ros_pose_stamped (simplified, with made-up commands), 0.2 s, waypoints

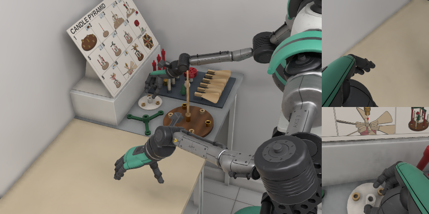R 627 -229 54, 27 42 -87, 84 -54 0, 22, tips 15 21 124, 15 73 125, 6 44 74, -10 40 66, -21 39 59. L 406 359 226, -1 0 -100, -100 0 1, 96, tips 15 12 123, 21 -106 124, 4 -106 125, -13 -107 122, -28 -104 102. Base. Camera 44 1028 1075, 31 -72 -62, -93 -35 -6
right_pose: {position: {x: 0.6269, y: -0.2292, z: 0.0536}, orientation: {x: -0.849, y: -0.461, z: -0.226, w: 0.125}}
right_gripper: {position: 0.0223}
right_thumb: {thumb_x: 0.0154, thumb_y: 0.0210, thumb_z: 0.1239}
right_index: {index_x: 0.0151, index_y: 0.0729, index_z: 0.1251}
right_middle: {middle_x: 0.0063, middle_y: 0.0435, middle_z: 0.0738}
right_ring: {ring_x: -0.0100, ring_y: 0.0402, ring_z: 0.0660}
right_little: {little_x: -0.0214, little_y: 0.0387, little_z: 0.0593}
left_pose: {position: {x: 0.4064, y: 0.3586, z: 0.2264}, orientation: {x: 0.707, y: -0.707, z: -0.001, w: 0.004}}
left_gripper: {position: 0.0960}
left_thumb: {thumb_x: 0.0150, thumb_y: 0.0120, thumb_z: 0.1231}
left_index: {index_x: 0.0211, index_y: -0.1056, index_z: 0.1242}
left_middle: {middle_x: 0.0040, middle_y: -0.1062, middle_z: 0.1253}
left_ring: {ring_x: -0.0125, ring_y: -0.1069, ring_z: 0.1215}
left_little: {little_x: -0.0281, little_y: -0.1044, little_z: 0.1022}
base: {forward: 0.0000, left: 0.0000, turn_left: 0.000}

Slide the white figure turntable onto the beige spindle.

right_pose: {position: {x: 0.6288, y: -0.2285, z: 0.0496}, orientation: {x: -0.851, y: -0.457, z: -0.225, w: 0.125}}
right_gripper: {position: 0.0224}
right_thumb: {thumb_x: 0.0155, thumb_y: 0.0208, thumb_z: 0.1239}
right_index: {index_x: 0.0155, index_y: 0.0726, index_z: 0.1250}
right_middle: {middle_x: 0.0062, middle_y: 0.0437, middle_z: 0.0740}
right_ring: {ring_x: -0.0100, ring_y: 0.0402, ring_z: 0.0661}
right_little: {little_x: -0.0209, little_y: 0.0394, little_z: 0.0594}
left_pose: {position: {x: 0.4057, y: 0.3578, z: 0.2256}, orientation: {x: 0.707, y: -0.707, z: 0.000, w: 0.001}}
base: {forward: 0.0003, left: 0.0000, turn_left: 0.000}
